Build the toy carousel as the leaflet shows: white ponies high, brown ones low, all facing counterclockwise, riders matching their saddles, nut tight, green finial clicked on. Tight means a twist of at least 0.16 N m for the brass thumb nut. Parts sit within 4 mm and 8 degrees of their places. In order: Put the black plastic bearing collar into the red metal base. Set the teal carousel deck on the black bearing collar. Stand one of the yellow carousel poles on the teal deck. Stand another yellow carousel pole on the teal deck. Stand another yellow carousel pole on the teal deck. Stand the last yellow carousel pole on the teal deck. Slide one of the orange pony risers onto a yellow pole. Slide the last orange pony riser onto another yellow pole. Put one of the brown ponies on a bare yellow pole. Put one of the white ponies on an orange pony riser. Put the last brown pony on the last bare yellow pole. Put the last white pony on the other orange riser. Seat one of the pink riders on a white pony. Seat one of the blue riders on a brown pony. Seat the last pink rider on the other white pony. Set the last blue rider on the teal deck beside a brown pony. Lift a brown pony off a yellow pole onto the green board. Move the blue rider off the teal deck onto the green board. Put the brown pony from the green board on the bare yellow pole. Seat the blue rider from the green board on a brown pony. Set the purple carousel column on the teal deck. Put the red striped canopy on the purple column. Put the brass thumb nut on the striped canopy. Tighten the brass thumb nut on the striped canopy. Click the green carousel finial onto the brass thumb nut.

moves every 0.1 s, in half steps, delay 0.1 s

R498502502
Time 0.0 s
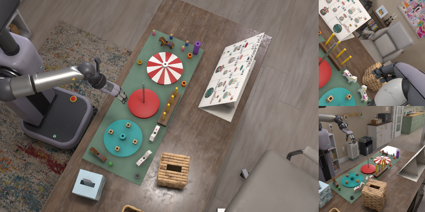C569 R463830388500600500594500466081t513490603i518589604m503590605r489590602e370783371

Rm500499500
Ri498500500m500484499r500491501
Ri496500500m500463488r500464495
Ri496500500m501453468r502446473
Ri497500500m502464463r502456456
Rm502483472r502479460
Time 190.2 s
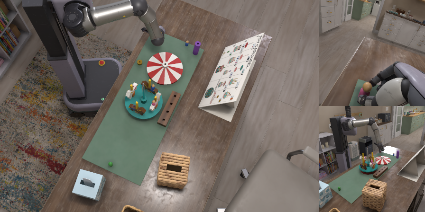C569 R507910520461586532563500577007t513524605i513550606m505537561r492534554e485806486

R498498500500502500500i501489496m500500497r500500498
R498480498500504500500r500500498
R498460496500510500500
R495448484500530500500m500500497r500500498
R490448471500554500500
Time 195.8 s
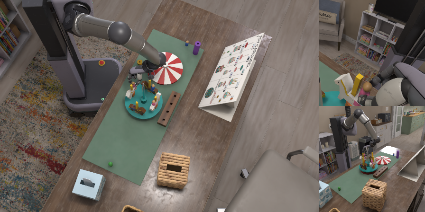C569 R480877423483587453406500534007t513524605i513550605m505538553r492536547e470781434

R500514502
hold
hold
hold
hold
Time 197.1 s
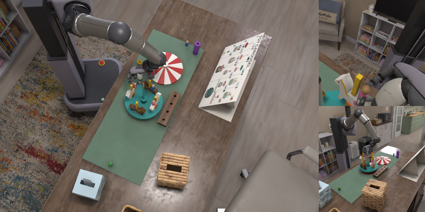C569 R481875423483587453406500534014t513520605i513555606m505538553r492536547e469780434

R541462553500452500500m500499506r500499505
R554484567500434500500m500500504r500499505e520476571
R562504576500420500500m500500504
R563514580500414500500
R563520582500412500500
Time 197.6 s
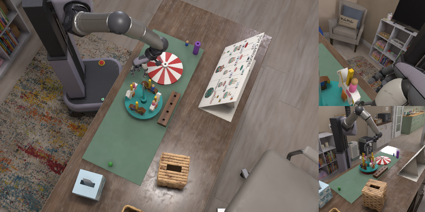C569 R489868432499587451400500503026t513513605i513566606m505537561r492533555e470775443

R563524580500410500500m500500501
R564526578500410500500
R566528578500410500500
R566528578500412500500
R566528578500412498500
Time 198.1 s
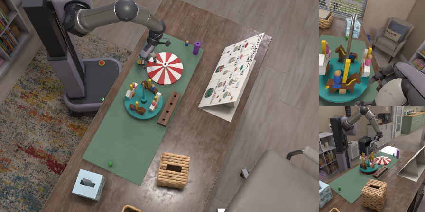C569 R502872447527587458416500446026t513513605i513566606m505537562r492533555e476776459

R566528576500412498500
R566528576500410498500
R566528574500410500500
R566528574500410500500e497500544
R568528574500410500500e498502538
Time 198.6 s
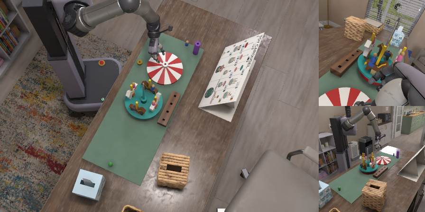C569 R516878463546587481461500408026t513513605i513566606m505537562r492533555e478778470

R568528574500412500500e498502532
R570528574502412500500
R570528572502412500500
R570528572502410498500
R570528572500410498500
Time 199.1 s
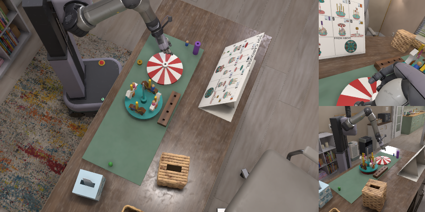C569 R530883478548587510520500402026t513513605i513566606m505537562r492533555e479781476

R572530572500410498500
R572532570500412498500
R570534568500412500500
R568536564502412500500
R563538558502410500500
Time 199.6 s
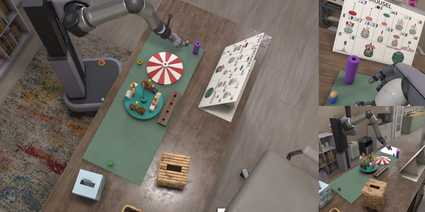C569 R544889493534587536572500431026t513513605i513566606m505537562r492533555e483788474

R555540549502414498500
R542546535500428498500
R531548520500448498500
R518538507500470498500
hold
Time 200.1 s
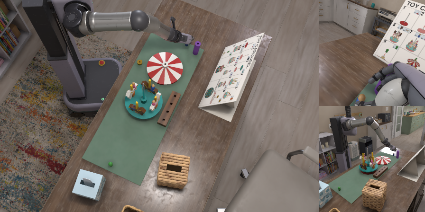C569 R553897504510587549597501477026t513513605i513566606m505537562r492533555e487803461

hold
hold
hold
R500502502
R500504502t500504500i500495500
R502520500t500505500i500494500
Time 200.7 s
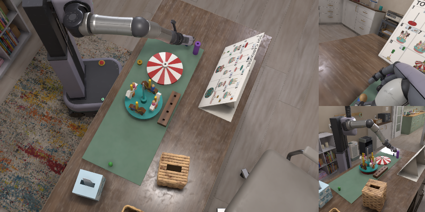C569 R554900504508586550599500483026t513513605i513566606m505537562r492533555e488807458

R502538498498498498500t500505500i500494500
R502552498t500505500i500493500
R500556500t500505500i500493500
R500546500t500505500i500493500
R500534500t499505500i500493500
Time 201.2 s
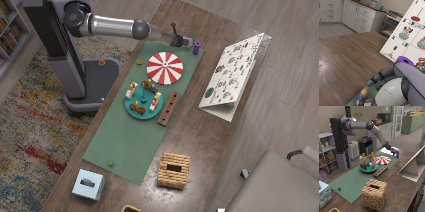C569 R555906504508587549599500484015t513519605i513556606m505537562r492533555e488814458

R500520502t500505500i501493500
Rt500505500i501493500
Rt500502499i500496498
Rt500506498i501492497m500500499r500501499
Rt501511496i502488495m500500497r500500497
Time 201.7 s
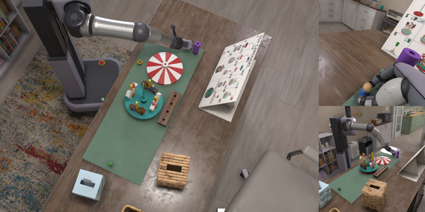C569 R555910504508587549599499484008t513523605i513550607m505537562r492533555e488818459

Rt501513497i502488496
Ri502488496m500500497r500500498
Rt500508498i501491497m500500497r500500498
R498496500t500505499i501494498r500500498
R498474500m500500497r500500498
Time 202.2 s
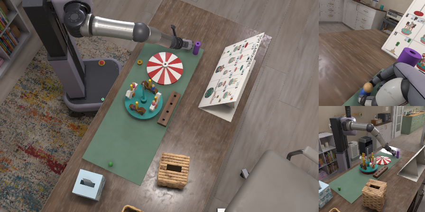C569 R555910504508587549599499484007t513524605i513549606m506537559r492534552e488818459

R500444500r500501498
R500406502
R500376502
R498352502
R498338502t501507498
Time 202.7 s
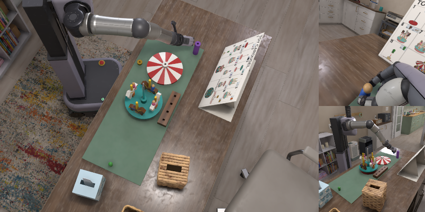C569 R555899504509587549599499484008t513523605i513549606m506537556r492535549e488807458

R498330502t501508498i501493498
R498326500500502500500t501509497i501491497m500500499r500501499
R495328488500512502500t501510498i501490497m500500498
R488332471500526502500t501511497i502489496r500501498
R480348439500540502500t501512497i502488496
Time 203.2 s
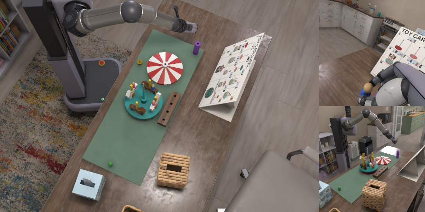C569 R555866503509587549599499483007t513524604i513549606m506537555r492535549e479780461

R471370406500552500500m500501499
R463402374500560500500
R459432353500562500500
R457460339500564500500
R456480335500562500500
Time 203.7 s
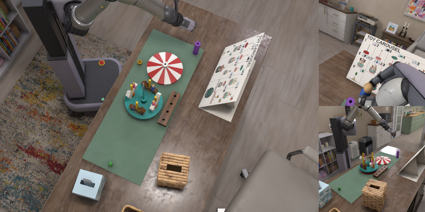C569 R550841485524586544588500452007t513524604i513549606m506538553r492536547e461760469

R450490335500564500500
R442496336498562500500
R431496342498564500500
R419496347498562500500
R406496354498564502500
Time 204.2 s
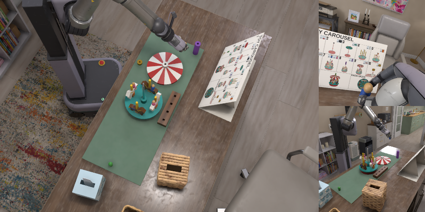C569 R541838453540586531561500421007t513524604i513549606m506538553r492536547e453755472

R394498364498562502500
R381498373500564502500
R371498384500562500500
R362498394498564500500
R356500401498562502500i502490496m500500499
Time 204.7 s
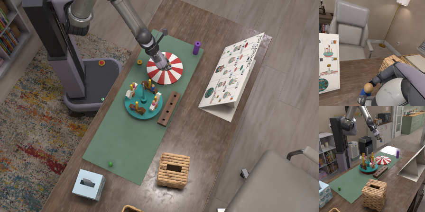C569 R521837425549586513523501403003t513526604i514546605m506538553r492536547e448753477

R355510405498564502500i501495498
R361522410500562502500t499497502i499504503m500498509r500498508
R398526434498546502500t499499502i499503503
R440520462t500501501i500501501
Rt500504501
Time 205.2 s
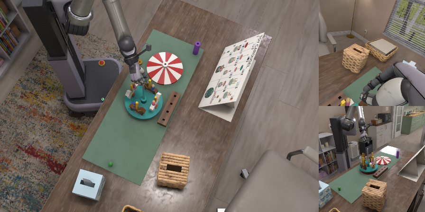C569 R494838406550586492483501401000t513530604i514544606m506536559r492534553e448753481

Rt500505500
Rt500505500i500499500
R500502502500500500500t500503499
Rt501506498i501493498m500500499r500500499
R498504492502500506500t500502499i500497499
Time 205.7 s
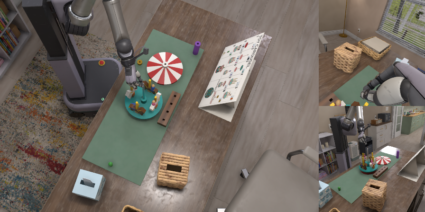C569 R491839404549587489478500402000t513534605i514544606m506536562r492534555e449754482

R497508478503502514500t500492500i499509500m499500500r499500500
R496514462506506526500t500483500i498519500r500500501
R497518448508510537500t500482500i498523500m500500501
R497524442510512543500i499515500
R498530440511512547500
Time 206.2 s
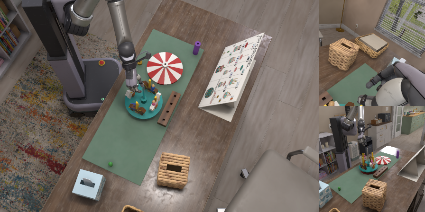C569 R491841400539592491476501403014t513521605i513558606m505536562r492534555e457759483

R497538444513512549500
R497548448515512549500
R500558462515512549500
R505566478515512547500
R508570494515512547500
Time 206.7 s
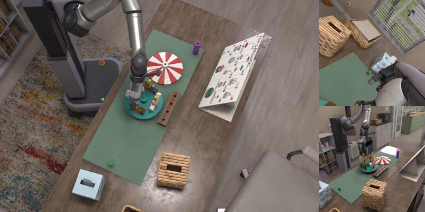C569 R490849389508600498468501405023t512514605i512564606m505536562r492534555e475777479

R510572509517512547500
R511572515517512547500
R511574519519512547500
R511574517519510545500
R509574515519510543500
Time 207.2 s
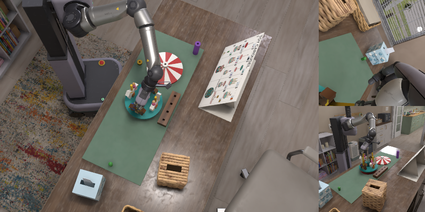C569 R491862390476596511460500408023t512514605i512564606m505536562r492534555e485795473

R505574510516508535500
R504574506513506523500
R500558504507504512500
R498536502
R498518502
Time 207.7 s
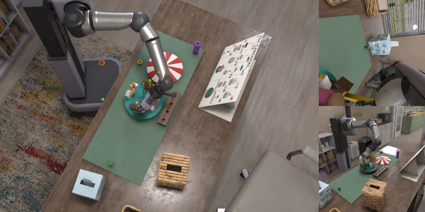C569 R492876392456587522455500410023t512514605i512564606m505536562r492534555e488808465

R498506502
hold
hold
R500516502t500506500i500494500
R500532502
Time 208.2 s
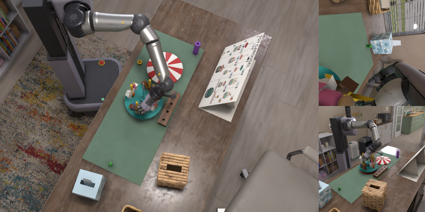C569 R492878392455587523455500411023t512514605i512564606m505536562r492534555e488810464

R500546502t500506500i500493500
R498548502t500505500i500493500
R498540502t500505500i500493500
R498528502t500505500i501493500
R498516502t500504500i501493500
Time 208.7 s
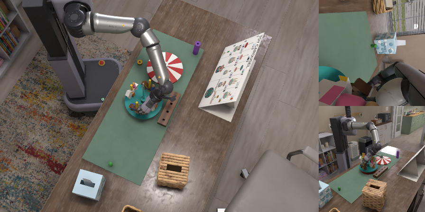C569 R492886392455587523455500411010t512523605i513554606m506536562r492534555e489814463

Ri501495498
Rt501508497i501490496m500500499r500500499
Rt502514495i502486494m500500497r500500497
Rt502515495i502486495
Rm500500497
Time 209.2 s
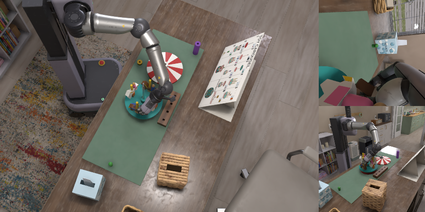C569 R492887392455587523455500411008t512524604i513551605m506536560r492534554e489815463

Rm500500497r500500498
Ri502486495r500500498
R500500502m500500497r500500498
R500498502
R500492502m500500497r500500498
R500486502
R498482502
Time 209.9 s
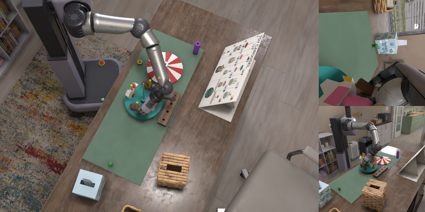C569 R492887392456587523455500411007t512524604i513551605m506537555r492534550e489815463

R498478502m500501498r500501498
R498476502
hold
R498488500
Rr499501499
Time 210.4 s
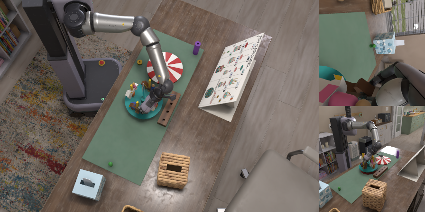C569 R492883392456587523455500411008t513524604i513551605m506538553r492535548e488812464

hold
R498500502
hold
hold
hold
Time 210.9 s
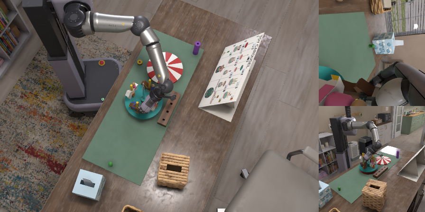C569 R492882392456587523455500411008t513524604i513551605m506538553r491536547e488812464

R500490502
R500478502
R500462502
R498454502
R498444502
R498438502e495462514
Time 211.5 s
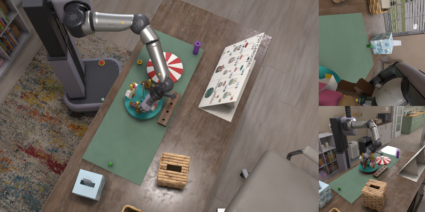C569 R492878392456587523455500411008t513524604i513551605m506538553r491536547e488809464

R498432502e495462514
R498430502
R498432500
R498438502
R498444502
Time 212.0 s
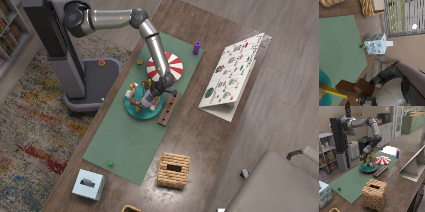C569 R492865392456587523455500411008t513524604i513551605m506538553r491536547e487802467

R500454502
R498468502
hold
hold
hold
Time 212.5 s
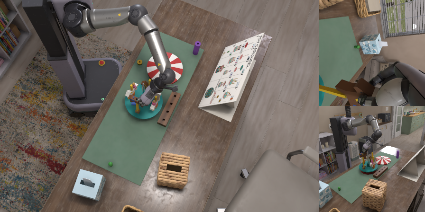C569 R492856392456587523455500411008t513524604i513551605m506538553r491536547e486798468

hold
R492478496500506500500t503515496
R483462487500512500500
R458472465500518500500
R431502444500524502500
R412546429500528502500
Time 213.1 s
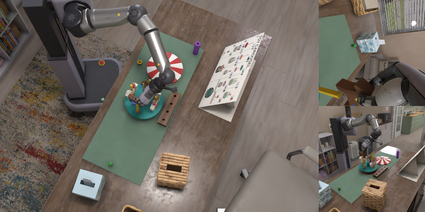C569 R490852390457587525451500413008t514524604i513551605m506538552r491536547e486796465

R405578420500530502500
R405600420500530500500
R406608422500530500500
R408614424500530500500t500515495
R410616427500532500500
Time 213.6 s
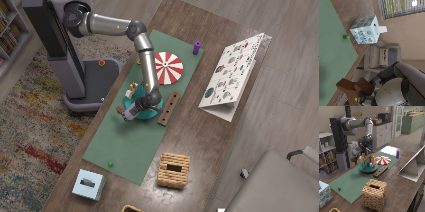C569 R473866375461586533435500424008t514524604i513551605m506538552r491536547e485803448

R416616431500532500500
R423610439500530500500
R441602452498524500500
R456590467498518500500
R475562482
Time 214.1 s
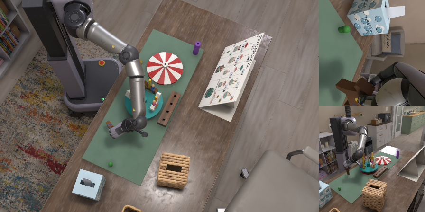C569 R458888362468585541421500439008t514524604i513551605m506538552r491536547e476820428

hold
R496514498
hold
hold
hold
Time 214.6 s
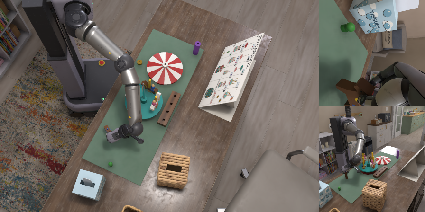C569 R455895360470586542418500443008t514524604i513551605m506538552r491536547e472826423

hold
R500500502
R500504502502500500500t500514496
R498512500504500498500
R498518498506500498500
R498520498
R498520498
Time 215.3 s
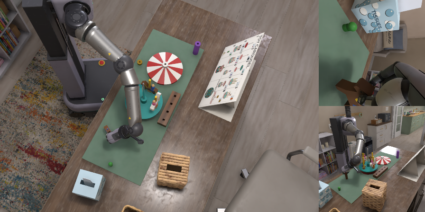C569 R455897360471585543418501443008t513524604i513551605m506538552r491536547e471827422

R498516500
R500512502
hold
hold
hold
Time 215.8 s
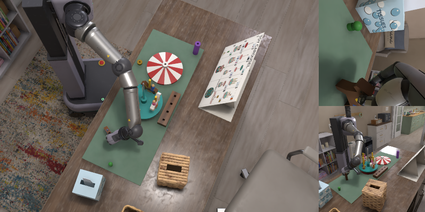C569 R454900359471585544418502443008t513524604i513551605m506538552r491536547e469829421

hold
R500500500t500507498i501493498
Rt501500500i500499500
R500498500t500498500i500501500
R500492502t500497500i500503500
R500470502t500497500i500504500
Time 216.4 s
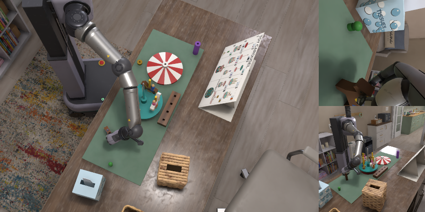C569 R454899359471585544418502443011t513522604i513553606m506538552r491536547e469829420

R500450504498498498500t500495500i500507500m500500502r500499502e525456516
R501444514490490493500t500498500m500499506r500499504e547436545
R502454526481478487500m500498506r501499504e565428580
R506468542469466476500m500499506r501499505
R505480554460454470500m500500504r500499505
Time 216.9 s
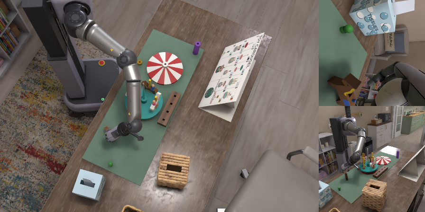C569 R455892361472588538422502437017t513518604i513560606m506536558r491535550e475822426

R504488564456448461500m499501503
R500496568456446459500
R498500568459446455500m500500501r500500501
R494504566461446454500m500500501
R494508566463446452500e403352416
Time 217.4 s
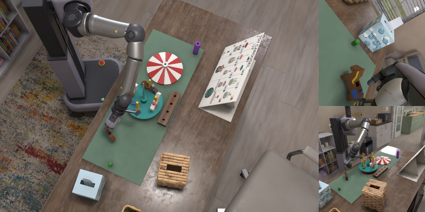C569 R457891372491599505448500414017t513519604i513560606m505536562r491534555e484802445

R496512568467446450500e377386379
R504516568473444444500e374436368
R510518569477444441500e383484373
R514518567482442437500
R512520567486444435500
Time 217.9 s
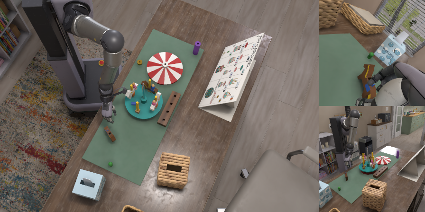C569 R457893383527596489482493402017t513519604i513560606m505536562r491534555e464783425

R508520563492444435500
R505520558496444436500
R501520552500444436500
R499520548504444436500
R497520544508446440500
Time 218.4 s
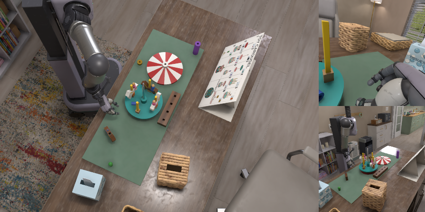C569 R461895395566575502516489402017t513519604i513560606m505536562r491534555e448798406

R500520538509450446500
R514520531508462460500
R531518524505476476500
R533512516
R523508509
